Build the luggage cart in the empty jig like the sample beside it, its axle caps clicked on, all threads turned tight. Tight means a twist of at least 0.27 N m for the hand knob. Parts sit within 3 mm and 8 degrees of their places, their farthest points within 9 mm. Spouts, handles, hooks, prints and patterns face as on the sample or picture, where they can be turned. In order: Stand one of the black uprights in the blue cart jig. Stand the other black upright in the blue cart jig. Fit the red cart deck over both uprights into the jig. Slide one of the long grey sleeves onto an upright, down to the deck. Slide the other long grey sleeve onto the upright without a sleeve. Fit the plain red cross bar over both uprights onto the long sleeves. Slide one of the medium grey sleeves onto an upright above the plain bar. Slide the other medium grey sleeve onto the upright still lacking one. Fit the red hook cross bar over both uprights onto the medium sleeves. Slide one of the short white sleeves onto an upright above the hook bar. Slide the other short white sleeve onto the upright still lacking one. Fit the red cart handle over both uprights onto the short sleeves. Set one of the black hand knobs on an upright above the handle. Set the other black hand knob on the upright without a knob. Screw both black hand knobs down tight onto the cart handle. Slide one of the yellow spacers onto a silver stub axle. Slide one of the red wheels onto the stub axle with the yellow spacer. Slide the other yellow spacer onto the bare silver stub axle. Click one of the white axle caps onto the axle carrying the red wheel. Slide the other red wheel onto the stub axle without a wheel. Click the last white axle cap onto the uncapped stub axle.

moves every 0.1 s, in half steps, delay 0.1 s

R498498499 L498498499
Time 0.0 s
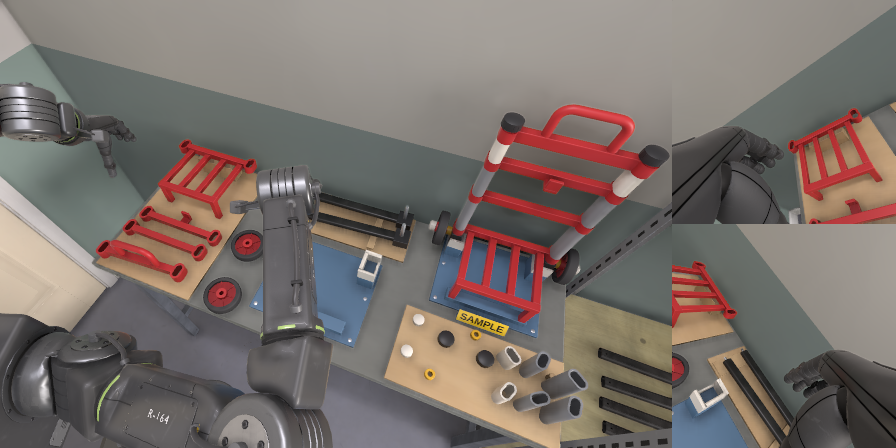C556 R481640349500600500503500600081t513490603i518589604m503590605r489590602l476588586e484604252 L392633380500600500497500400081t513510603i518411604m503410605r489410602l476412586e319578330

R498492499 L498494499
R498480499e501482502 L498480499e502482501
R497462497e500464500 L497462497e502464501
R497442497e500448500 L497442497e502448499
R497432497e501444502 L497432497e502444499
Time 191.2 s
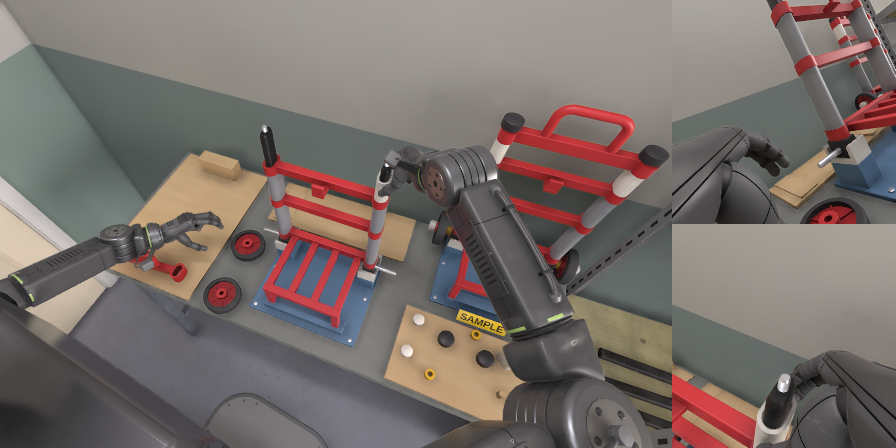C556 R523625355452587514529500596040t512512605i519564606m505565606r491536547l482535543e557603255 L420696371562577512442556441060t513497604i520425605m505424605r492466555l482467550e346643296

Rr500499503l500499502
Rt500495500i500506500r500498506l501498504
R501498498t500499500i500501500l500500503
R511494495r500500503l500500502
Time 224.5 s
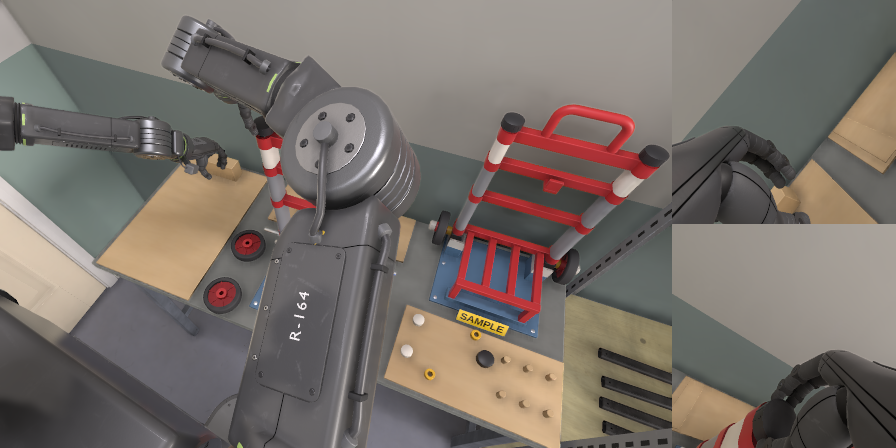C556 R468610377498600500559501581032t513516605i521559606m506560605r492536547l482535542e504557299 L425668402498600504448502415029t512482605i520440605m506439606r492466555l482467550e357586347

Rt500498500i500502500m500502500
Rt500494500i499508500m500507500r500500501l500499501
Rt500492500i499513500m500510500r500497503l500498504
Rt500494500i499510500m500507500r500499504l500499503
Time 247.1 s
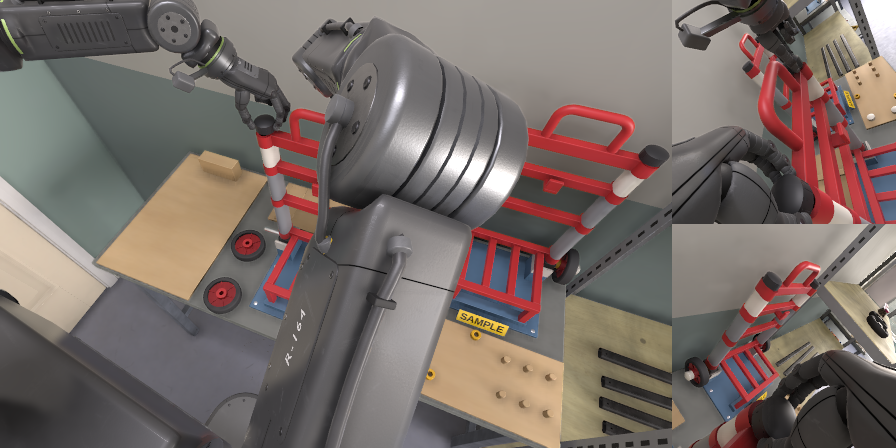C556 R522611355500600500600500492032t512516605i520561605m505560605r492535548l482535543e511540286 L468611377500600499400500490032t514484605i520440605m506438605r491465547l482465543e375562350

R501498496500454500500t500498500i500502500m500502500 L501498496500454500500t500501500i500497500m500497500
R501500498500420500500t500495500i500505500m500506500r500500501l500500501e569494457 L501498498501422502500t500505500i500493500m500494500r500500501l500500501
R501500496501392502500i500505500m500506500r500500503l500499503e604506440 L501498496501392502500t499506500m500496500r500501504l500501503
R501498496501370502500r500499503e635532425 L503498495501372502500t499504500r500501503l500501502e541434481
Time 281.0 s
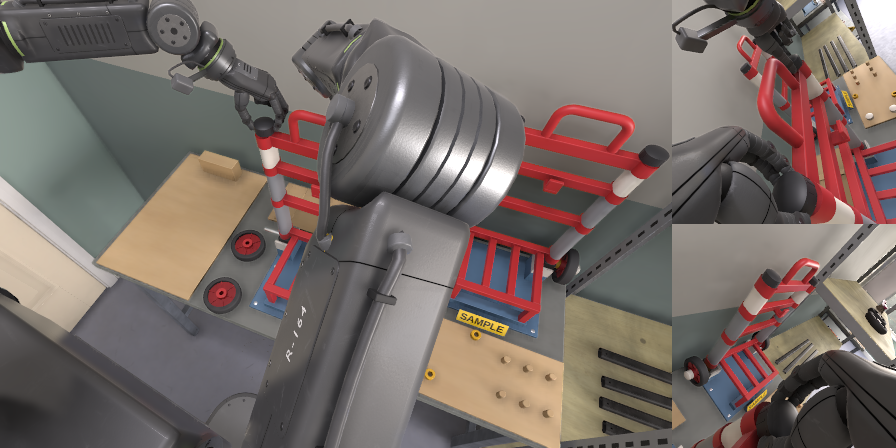C556 R522611355499600500599501488027t513519604i520557605m505560605r491534548l482534544e511540287 L468611377500600501400500494028t513482604i520440606m505442605r492466548l482465543e375564350

Rt501518495r500501499l500501499
Lr500499499
hold
R502496493 L502496493501500502500
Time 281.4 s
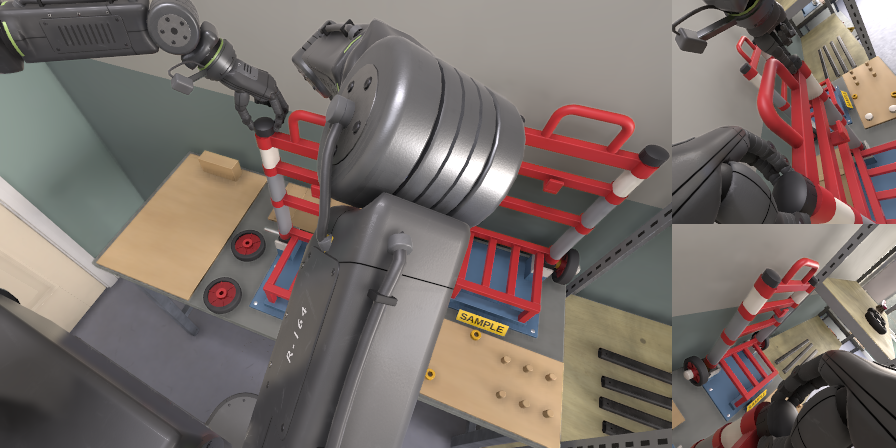C556 R522611355500600500599500489027t513519604i520557605m505560605r491535547l482535543e511540287 L468611377500600500400501494028t513482604i520440606m505441605r491465547l482465543e375564350

hold
hold
hold
R500496494500498500500t500514497i499494499m500492498 L501496496500498500500t500487497i499508498m500506498r500499500
R500496494500494500500t500505499i500498499m500497499 L501496496500494500500t500495499i500503499m500502499
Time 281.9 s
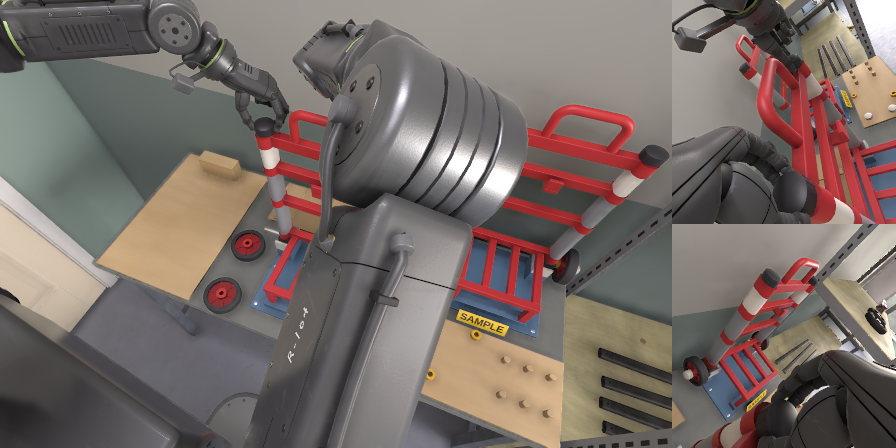C556 R522611355499600500599501489027t513518604i520557605m505560605r491535547l482535543e511540286 L468611377500600500400500494028t513482604i520440606m505442605r491465547l482465543e375563350

R500496494500492500500t500499500i500501500m500501500 L501496496500492500500t500501500i500499500m500499500r500501500
R501496496500488500500t500499500i500501500m500501500 L501498496500488500500t500501500i500498500m500499500r500501500
R501496496500474500500t500498500i500502500m500502500 L501498496500474500500t500501500i500498500m500498500
R501498496500454500500t499498500i500502500m500502500 L501498496500454500500t500501500i500497500m500498500
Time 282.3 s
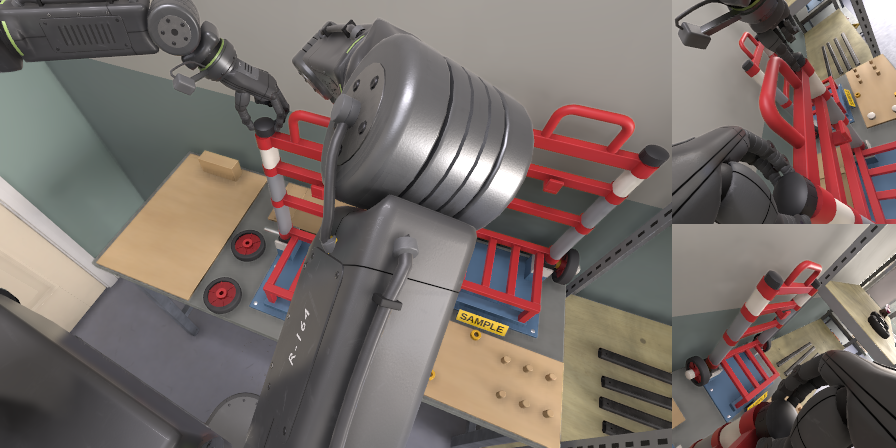C556 R522611355500600500600500493031t513516605i520559605m505561606r491535547l482535543e512539285 L468611377500600500401500489032t512484604i520439606m505440605r492465547l482465543e375562350

R501500496500420500500t499495500i500507500m500505500r500500501l500500501e567494457 L501498496500420500500t501505500i500494500m500494500r500500501l500501501e509442481
R501500496500392500500t500494500i499508500m500506500r500499504l501498502e598504439 L501498496501392502500t500506500i500494500m500493500r500502502
R501500496502372501500t500496500i499507500r500499503l500498504e632530426 L501498496500372500500t500504500i500496500m500495500r500501505l500502504e542434481
R501498498502362501500t500499500i500503500r500499505l500499503e641554422 L503496497502362499500l500501503
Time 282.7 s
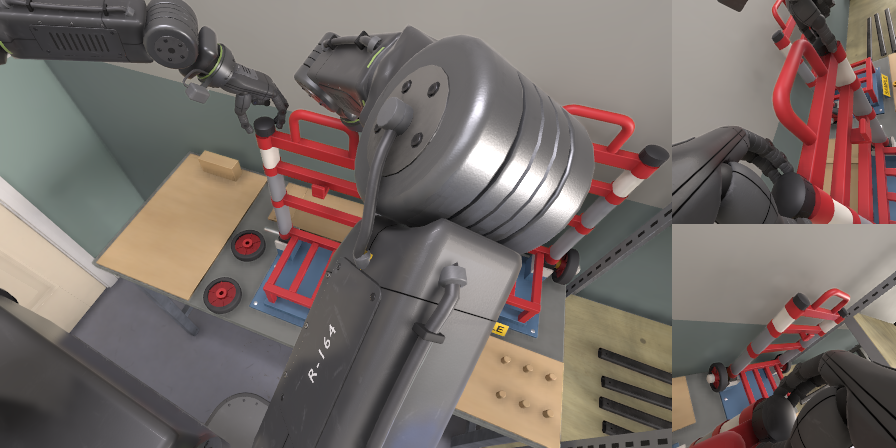C556 R522611355500600499593500536043t513511605i520567605m505567606r492535550l482534544e525539277 L468612376499600499415498448043t513489604i520433606m505433605r492466549l482466544e377552347

R499498498502360501500l500500502 L502496499504358499500r500500503
R500498500502358499500i500499500r500500504 L500498500504358499500r500500502l500500501e607450484
R499498498502358501500r500500502l500500501 L498498501504358499500r500500502l500500501e624452476
R499498498502360501500r500500502l500500501 L497498497502358501500t500499500e644442456
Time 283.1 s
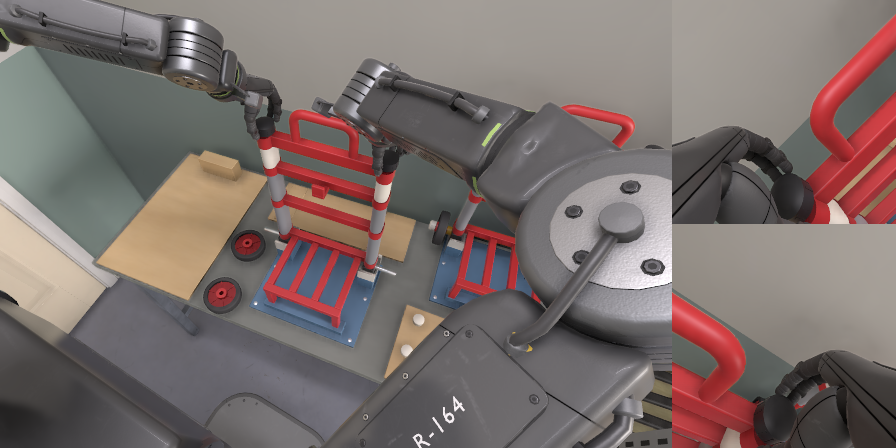C556 R522611355500600498541501591045t513511605i520568605m505568606r492534554l482533547e544548265 L468611376500600499475499403045t513490604i520432606m505433605r492466553l482467547e391544344

R501496498502364501500l500500501 L497496497502362501500r500500502l501500501e651446444
R501496498504372501500l501500501 L499496496502370501500l501500501e642464444
R502498499503396503500l500500501 L499496496502396501500l500500501e616482453
R500498500503424503500l500500501 L499498496500424500500l500500501e587492463
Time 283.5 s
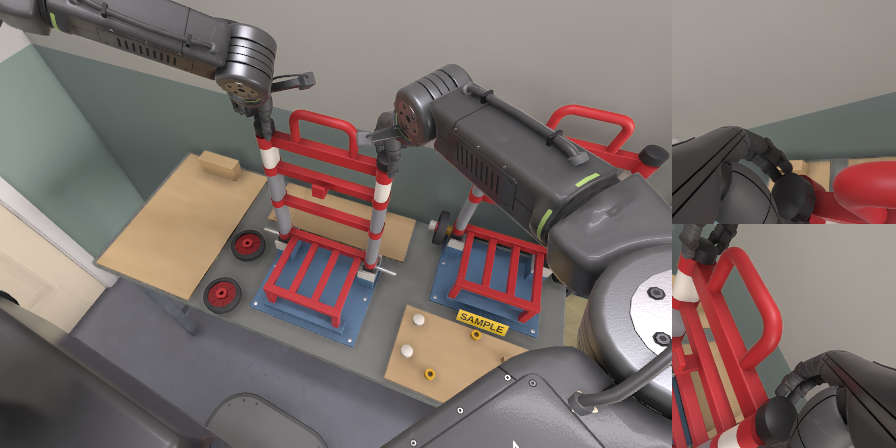C556 R522611355501600499477502597044t513511605i520568605m505568606r492534555l482533548e550558262 L468611377500600500540500408044t513489604i520432606m505433605r492466555l482467548e408538338

R496498501501456502500l500500502 L497498497500456500500l500500501
R493498498501478502500 Ll500500501
R493498498 Ll500500501
hold
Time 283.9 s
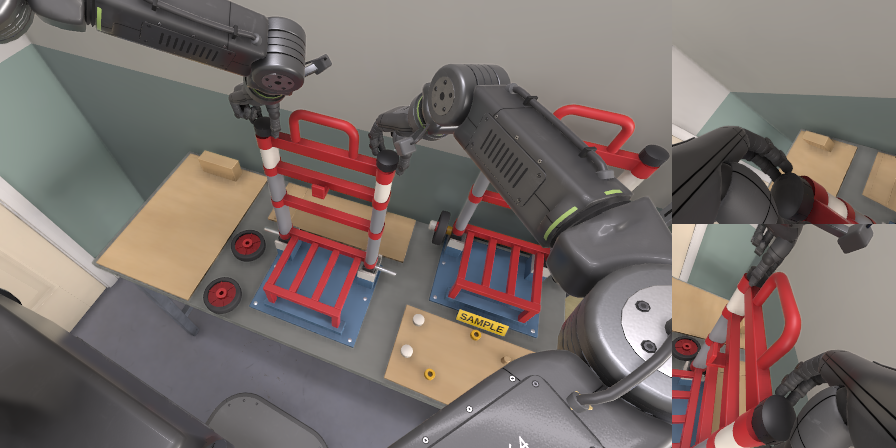C556 R522611355500600500446500584044t513511605i520568605m505568606r492534556l482533550e552565264 L468611377500600500568500427044t513489604i520432606m505433605r492466555l482467549e419536333

hold
hold
hold
hold
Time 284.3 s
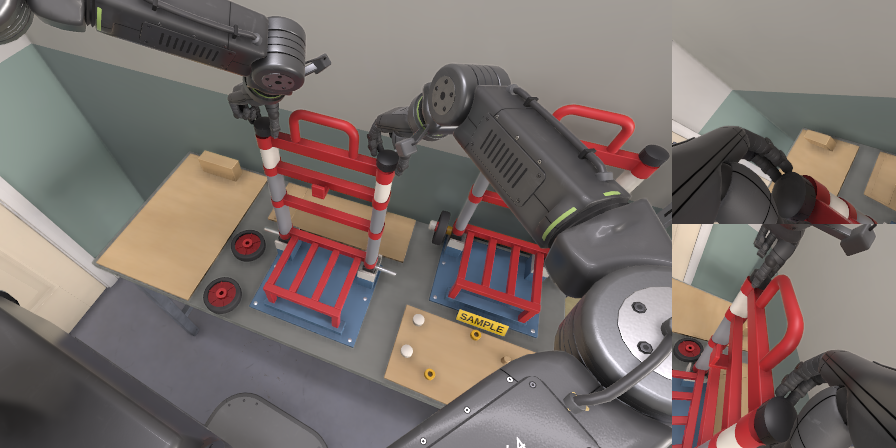C556 R522611355500600500445500583044t513511605i520568605m505568606r492534556l482533550e552566264 L468611376500600500569500427044t513489604i520432606m505433605r492466555l482467549e419536333

R496500501 L496500499
hold
R496500501
hold
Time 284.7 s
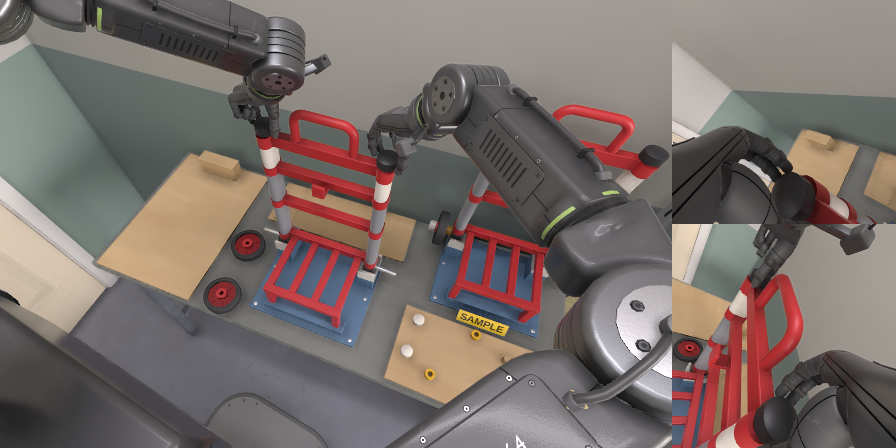C556 R522611355500600500445500583044t513511605i520568605m505568606r492534556l482533550e552566264 L468611377500600500568500427044t513489604i520432606m505433605r492466555l482467549e419536333

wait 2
R497498497499504498500t500505500i500495500m501494500 L498498499500502500500t500495500i500505500m500505500
R497498497499508498500 L498498499500508500500
R498498499500524500500t500505500i500495500m500494500 L498500499500522500500t500495500i500505500m500505500
R498498499500542500500t500504500i500494500m500494500 L498500499500542500500t500496500i500505500m500505500
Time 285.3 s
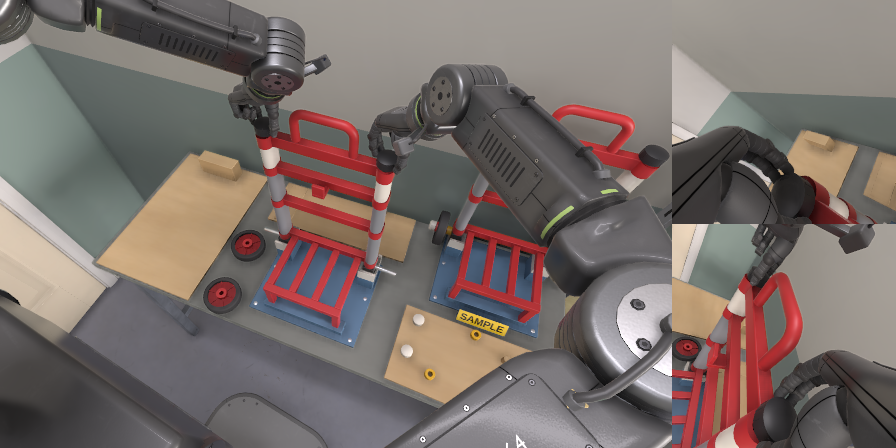C556 R522611355500600499449501586035t513515605i520563606m506563606r492534556l482533550e552565264 L468611377500600500565500424035t513485605i520437606m505437605r492466555l482467549e418536333

R498500499500572500500t500504500i500494500m500494500 L496500499500572500500t500496500i500506500m500505500e439496518
R497498497499600498500t500499500i500494500m500499499 L498498499500600500500t500496500i500506500m500503500
R495498497499618498500t501504499i500498499m500497498 L497498497500620500500t500496499i500502499m500502499e380522546
R495498497501628498500t502512498i499495499m500495498r500500498l501500498 L497500497498628499500t500489498i500503499m500505498r500499498l501500499e360558566
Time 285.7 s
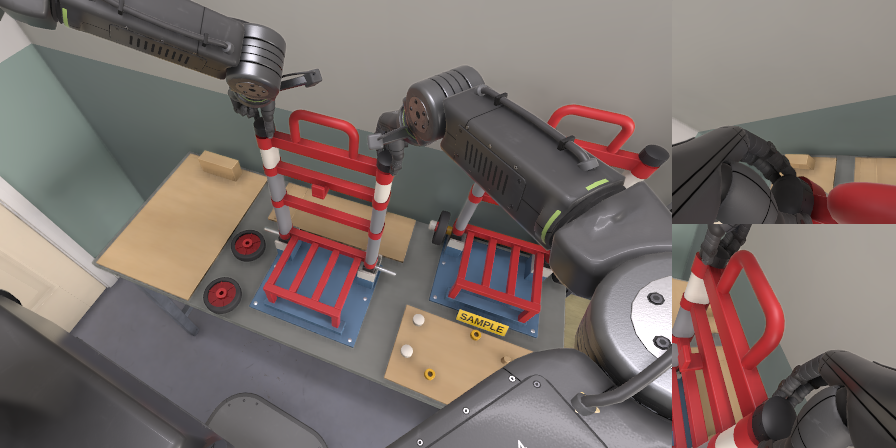C556 R522612355500600498493502600032t511515605i520559606m506560605r492534556l482533550e549555263 L468611377499600500524500403030t514483605i520441606m505440606r492466555l482467549e406535336

R498498499502630499500t503520496i499493498m499492498e439442543 L497498497499630498500t500482495i499506498m500508497r500500497l501500498e354580567
R498496501501632498500t503519496i499491498m499491498r500500497 L496498501499630498500i499507498m500509497
R500496500501632498500t504519495i499489497m500489497l500500498 L496498501501630498500t499483496i499509498m500511497r500500498l500500498
R501496498501632498500r500500498e413474579 L498498499501632498500r500500498l500500498e409564522
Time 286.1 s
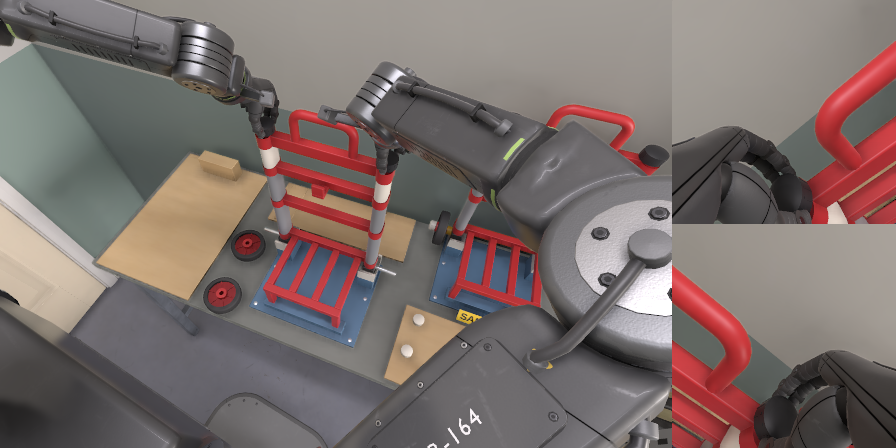C556 R522612355499600499553502585029t511518605i520559606m505560605r492534553l482533548e542547267 L468612376499600499462499407028t514481604i520441605m505440605r492466553l482467548e389544344

R499498496501632498500m500490497r500500498l500500498e402478582 L498498499501632498500r500500498
R499498496499630498500r500500498l501500498e393484582 L498498499501630498500t499482495r500500498l500499498
R497498497499622498500e380484577 L498498501501620498500
R497498497498608499500r500500498l500501498e373484569 L500498500499606496500r500500498l500499498
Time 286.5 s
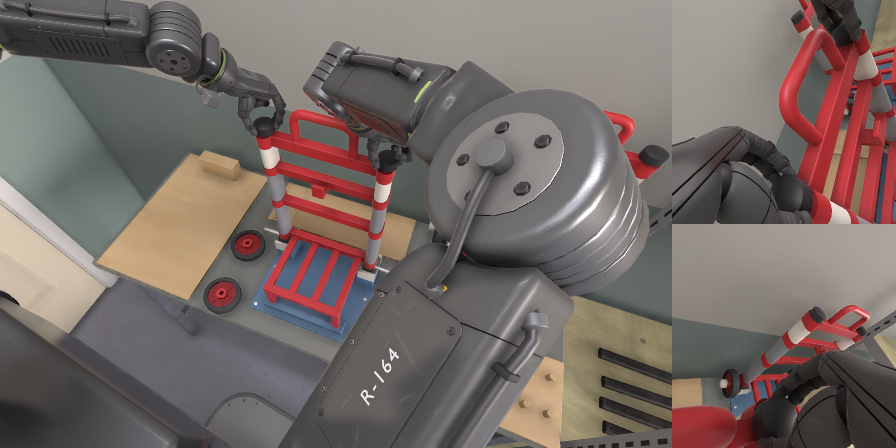C556 R522612355499600500598501521029t513517604i521559605m505559605r492534551l483533546e523542282 L468612376498600500407498463027t514481604i520442605m505440605r492466550l482466545e375557348

R497496497499574498500e399488547 L502496499499574496500
hold
Rr500501498l500501499 Lt498482495r500499499l500499499
R501496496500504500500
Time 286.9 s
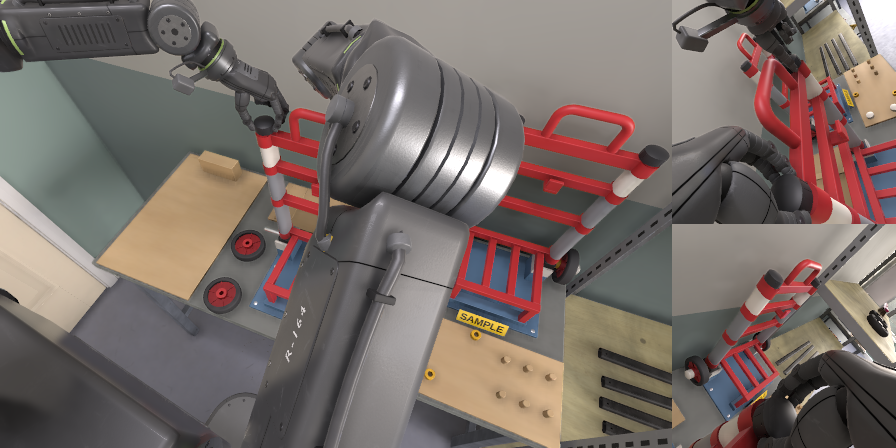C556 R522612355500600499599500490029t513518604i521559605m505559606r492534549l482534544e511540287 L468612377500600500400500494027t514481604i520442605m505440606r492466549l482466544e375563350

hold
L499498496
Lr499499499
Rt501510498i499495499m500495499 L499498496500498500500t499491498i499504499m500505498r500499500
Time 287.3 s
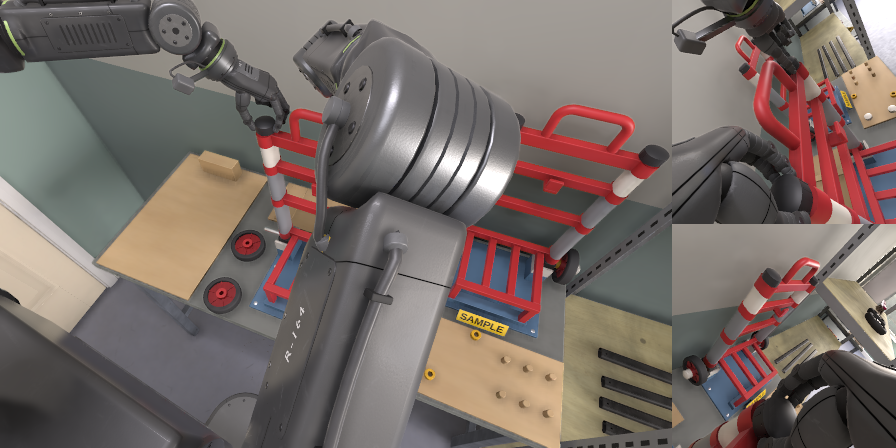C556 R522612355499600499599500489029t513518604i521559605m505559606r492535548l482535543e511541287 L468612377500600500400500494027t513481604i520442605m505440606r492465548l482465543e375563350

R499498496500496500500t500499500i500499500m500499500 L499498496500496500500t500501500i500501500m500501500r500501500
R501498496500492500500i500501500m500501500 L501498496500492500500i500499500m500499500r500501500
R499498496500490500500t500499500i500502500m500502500 L501498498500492500500t500501500i500498500m500498500
R499498496500482500500t500499500i500502500m500502500 L501498498500482500500t500501500i500497500m500497500
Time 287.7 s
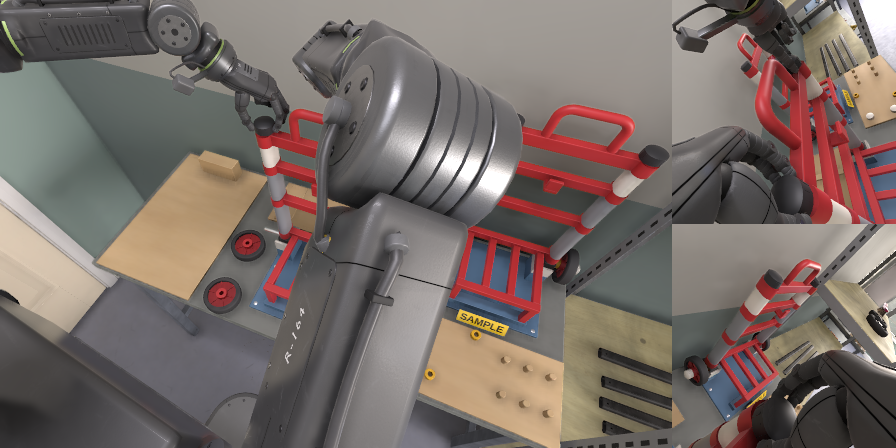C556 R522612355500600499600500492033t512516605i521561606m505561606r492535548l482535543e511540287 L468612377500600500400500491031t513484605i520440605m505439606r492466548l482465543e375563350

R499498496500466500500t500497500i500502500m500503500 L499498498500466500500t500502500i500497500m500497500
R501500498500438500500t500494500i500506500m500507499r500500502l500500501e547488467 L499498498501438502500t499506500i500493500m500494500r500500502l500502502
R501500496501406502500t500496500i499506500m500506499r500499503l500500503e596504448 L501498496501406502500r500499504l500501502
R501498496501380502500l501498504e627520431 L501498496501380502500t499503500r500500505l500502504e532434479
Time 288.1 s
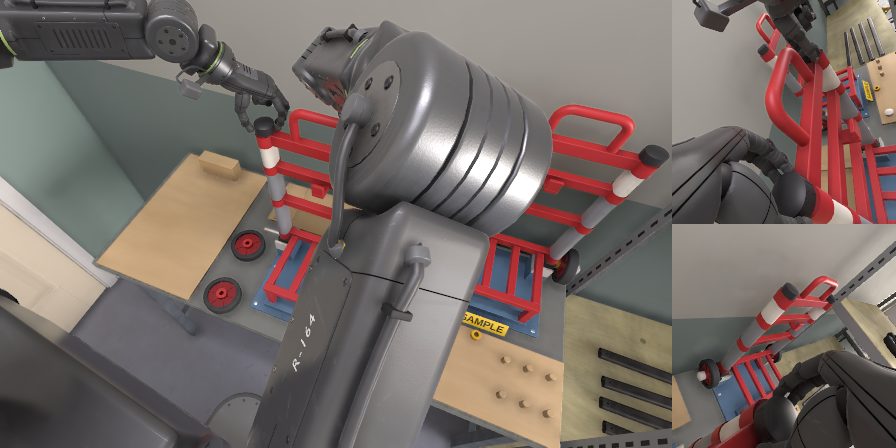C556 R522612356500600498598500520043t512511605i521566606m505567605r492534549l482535545e517538282 L467612377499600500407499464042t513488605i520434605m505433606r492466550l482466545e375557348

R501498496502366501500m500501500r500500505l500499503e641544422 L503498495502366499500t500501500r500500503l500500503
R501496498502360501500r500500504 L503496497501360498500l500500502
R499498498502358501500l500500501 L502496499504358499500m501500500r500500502l500500501
R499498498502358501500r500500502l500500501 L498496501504356499500l500500501e615452482
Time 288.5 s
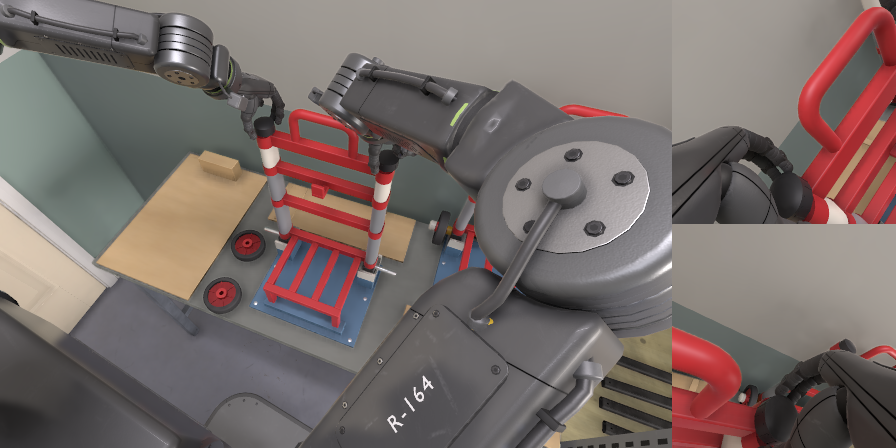C556 R522612355500600498558502581045t512511605i520568606m505568605r492534554l482534548e538545270 L468612376500600498456498410044t513489605i520433605m505432606r492466553l481466547e384548345

R499498498502358501500l501499502 L498498499502356501500e636446468
R501498498502362501500l500500501 L497498497502360501500r500500502l501501502e651438446
R501498498503366503500l500500501 L499496496502364501500e649454444
R501498498505384503500l500500501 L499496496502382501500l501500501e629474449
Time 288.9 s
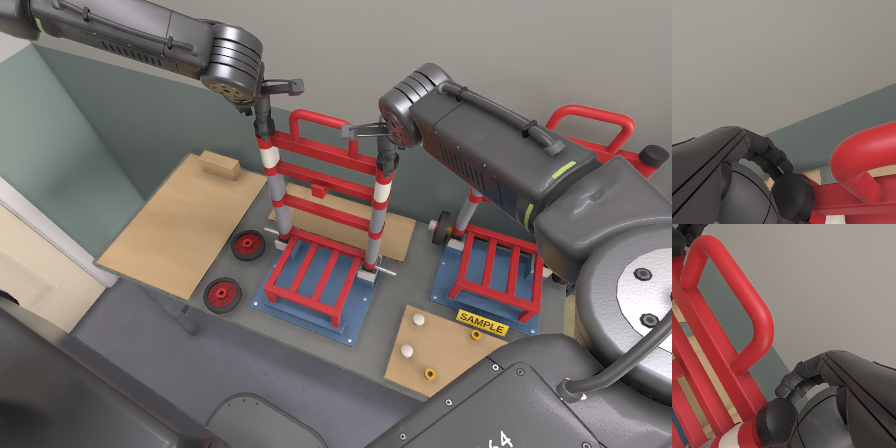C556 R522612355501600498485502599045t512511605i520568606m505568605r492534555l482533549e549556263 L468612377500600499532499405044t513489605i520433605m506432606r492466555l482467549e406539339

R499498498505410503500 L499496496501408502500l500500501e603488458
R496498499503440503500 L498498499501440502500
R494498500 Le542498481
R493498498500486500500
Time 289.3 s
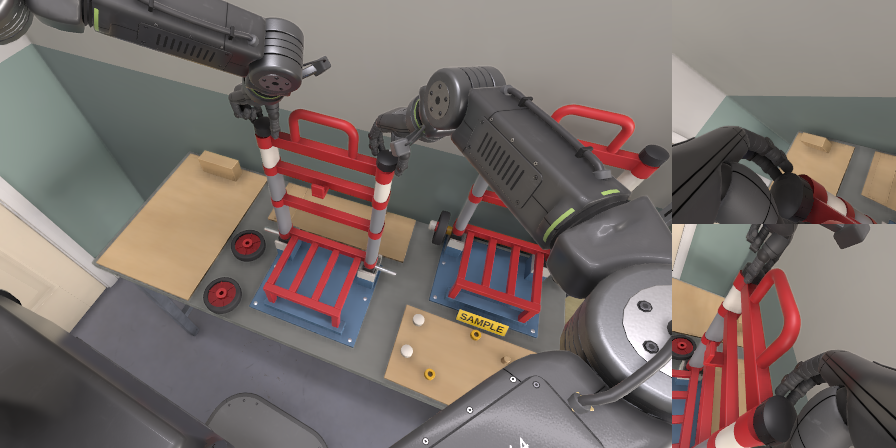C556 R522611355500600500446500584045t512511605i520568606m505568605r492534555l482533550e552565264 L468612377500600500568500426044t513489605i520433605m506432606r492466556l482467550e418537334

L495498497
hold
hold
R498498501500504500500t500503500i500497500m500497500 L498500499500502500500t500497500i500503500m500504500
R498498501500508500500t500505500i500495500m500495500 L498500499499508498500t500495500i500505500m500506500
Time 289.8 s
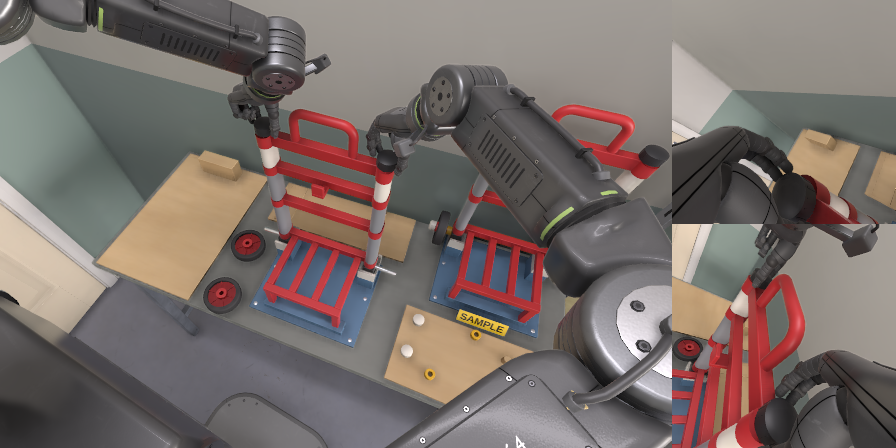C556 R522611355500600500445500583045t512511605i520568606m505568605r492534555l482533550e552565264 L468611377500600500569500427044t513489605i520433605m506432606r492466556l482467550e419536333

R498498499500524500500t500505500i500495500m500495500 L498498499499524498500t500495500i500505500
R497498497500542500500t500505500i500494500m500495500 L498498499500542500500t500495500i500505500m500506500
R497500497499574498500t500504500i500494500m500495500 L498498499500574500500t500496500i500505500m500506500e439496518
R498498499499600498500t500504500i500494500m500495500 L498498499500600500500t500499500i500505500m500501499
